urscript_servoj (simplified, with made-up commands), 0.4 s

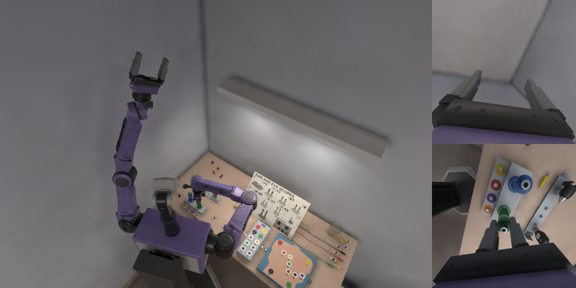R joints 85 20 84 103 -65 -100 -166, 418 8 120, 0 1 -100, 99 17 0, 26. L joints 165 4 74 25 66 1 -15, 341 89 1160, 36 -32 87, 69 -54 -48, 94. Torso joints 744. Base. Camera -369 -332 1577, 66 18 -73, 26 -97 -1
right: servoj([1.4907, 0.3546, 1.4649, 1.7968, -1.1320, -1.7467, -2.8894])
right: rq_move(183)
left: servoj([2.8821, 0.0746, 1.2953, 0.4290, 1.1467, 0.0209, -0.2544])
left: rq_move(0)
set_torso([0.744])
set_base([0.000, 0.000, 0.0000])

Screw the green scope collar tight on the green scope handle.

right: servoj([1.5242, 0.3409, 1.3968, 1.7788, -1.1456, -1.6617, -2.3237])
right: rq_move(255)
left: servoj([2.8815, 0.0746, 1.2969, 0.4290, 1.1453, 0.0213, -0.2550])
set_base([0.000, 0.000, 0.0002])
